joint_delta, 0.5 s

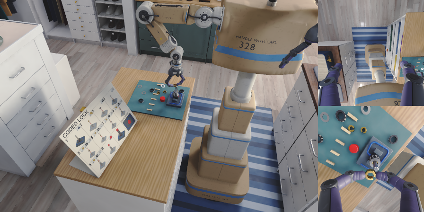R joints 23 95 -111 139 -2 -45 -30, 22 -407 143, 0 0 -100, -50 87 0, 19, tips 0 -19 130, 0 16 131. L joints 155 -14 -146 65 -43 85 -97, 396 83 616, 1 0 -100, 0 -100 0, 126, tips 0 75 146, 0 -74 147. Torso joints 736. Base. Camera 1119 -258 1062, -69 -16 -70, -22 98 -1

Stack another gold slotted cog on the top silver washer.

R478482466507580480403497t500501500i500499500 L500500500501500499500500 B500500500
